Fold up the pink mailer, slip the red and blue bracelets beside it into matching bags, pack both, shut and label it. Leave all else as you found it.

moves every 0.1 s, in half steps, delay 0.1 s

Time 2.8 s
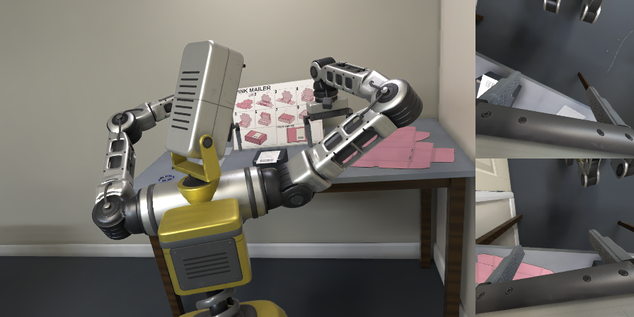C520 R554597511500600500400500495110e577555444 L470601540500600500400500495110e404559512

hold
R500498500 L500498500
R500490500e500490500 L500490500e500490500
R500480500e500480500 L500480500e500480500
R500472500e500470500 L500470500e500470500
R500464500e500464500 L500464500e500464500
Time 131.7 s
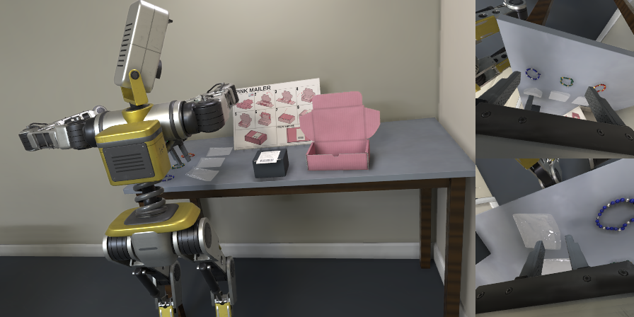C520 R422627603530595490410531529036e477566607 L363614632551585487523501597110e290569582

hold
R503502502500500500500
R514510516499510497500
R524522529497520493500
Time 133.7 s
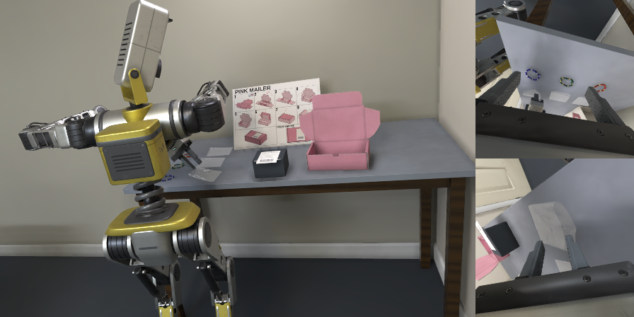C520 R434633603558577475429564531036e468561608 L363614632551585488524500597110e290569582

R500490500488500474500e444504496
R498498499496500488500e478510498
R497506501
R493510503
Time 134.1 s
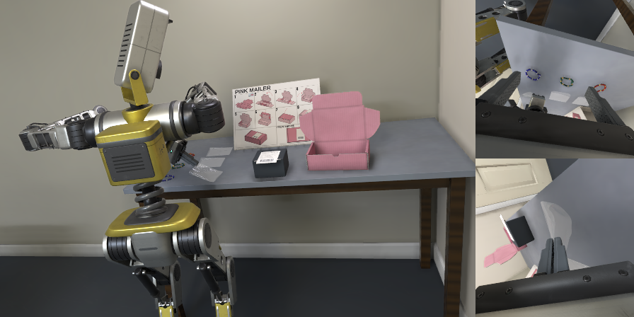C520 R434631603573560468445580524001e455561607 L363614632551585488524500597110e290570582

R493508503500500500500
R494508501
hold
hold
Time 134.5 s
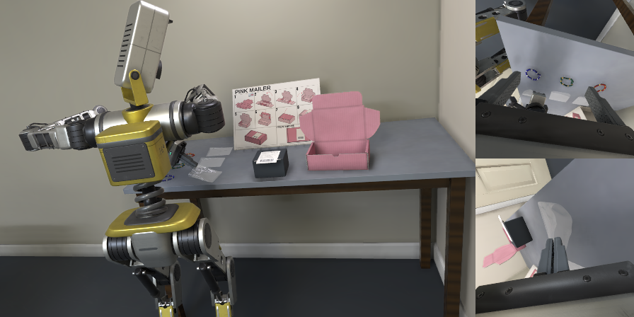C520 R433633603573560468445580524001e454563607 L363614632551585488524500597110e290570582

hold
R501480506507492523500
R502460513513486543500
R501450514519484554500
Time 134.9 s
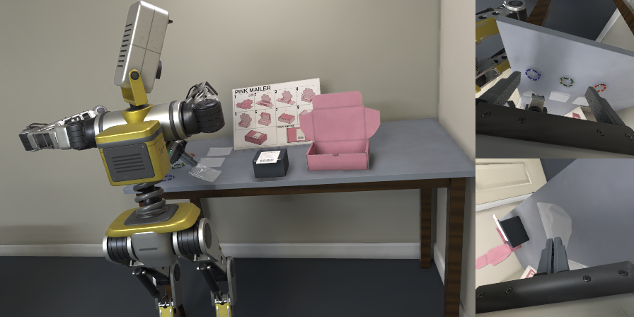C520 R433630604568569473436573524001e456561608 L363614632551585488524500597110e290570582

R499454513519486554500e600436486
R498460515518488555500
R498468515516492554500
R499476516516494554500
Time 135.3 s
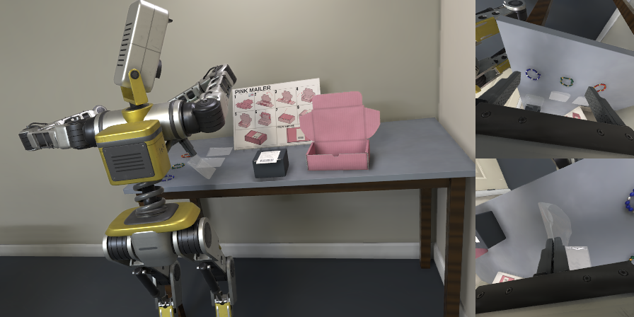C520 R433621607537592489411538524001e478548605 L363614632551585488524500597110e290569582

R498478518516496554500 L507498500499500497500
R498482518515498556500 L542494489498500492500
R498484518514498558500 L582488478496500483500
R499486516514500558500e600534437 L602486471495500481500e518504528
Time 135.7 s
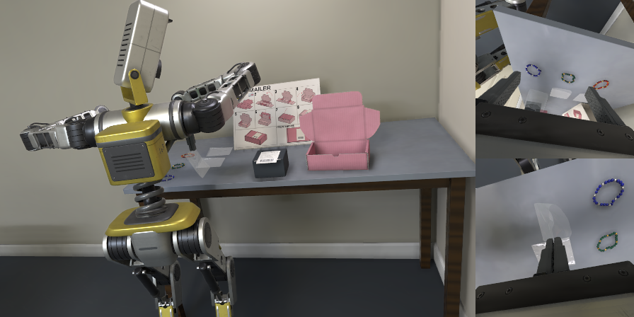C520 R432617610502600499403502524001e501549597 L366613632553584487524500597110e291570583

R499486516515500556500 L604484472495500481500
R498484518515500556500 L602484471495500481500
R500484519514500558500 L602484471495500478500
R499482516514500558500 L602484471495500478500
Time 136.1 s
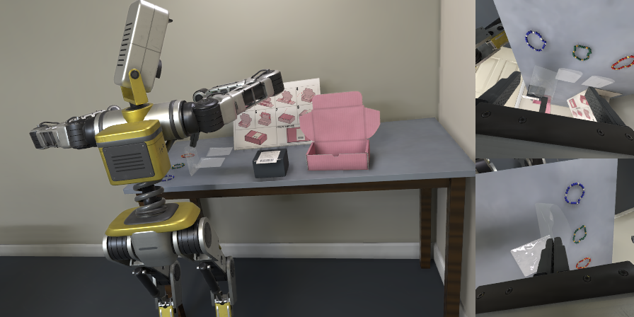C520 R432613614456589511413455521001e521557583 L391610625566574484524500597110e295571590

R501482514512500552500 L602484471494500480500e538510542
R501488510508500533500 L602484471495500481500
L598488474495500481500
R499498502501500503500 L587506476498500485500
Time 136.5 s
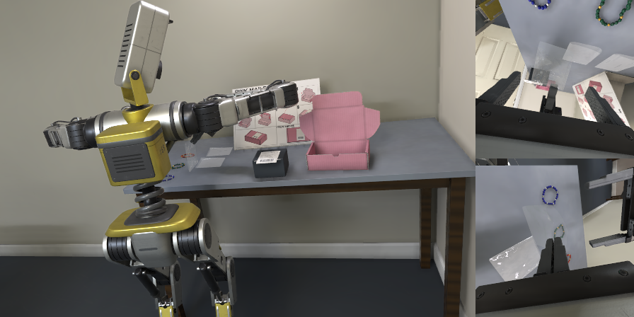C520 R432610617431571516431430516001e531567570 L413606619576562481524500597110e303574599

L574526480499500490500
L563542482
L552548488498500499490
L532532494
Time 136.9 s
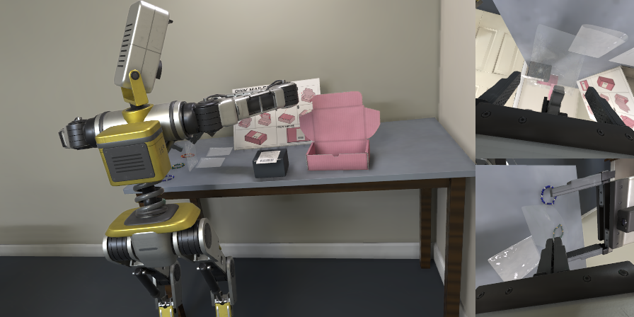C520 R432610617431571516431429516001e531567569 L428613615579558480524500597110e313580606

L511512497
hold
L497500501500498500493
hold
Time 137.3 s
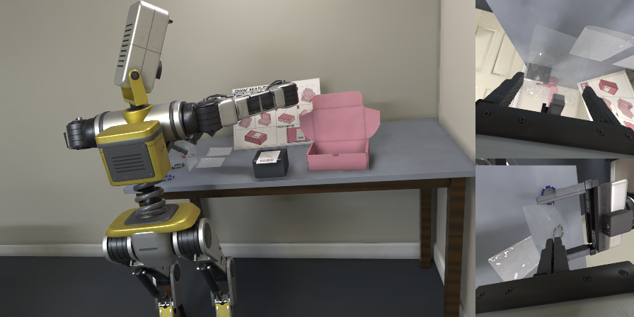C520 R432610617431571516431429516001e531567569 L431615614579557480524500597093e317582608

L500500500502500501493
hold
L500500500500500500494
L500500500
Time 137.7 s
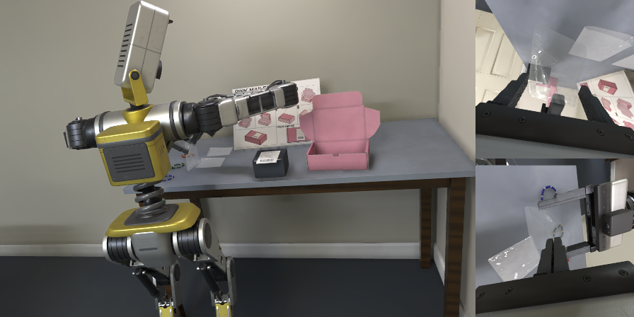C520 R432610617431571516431429516001e531567569 L431615614579558481523500597080e317582608

hold
hold
L500500500500500500492
hold
hold
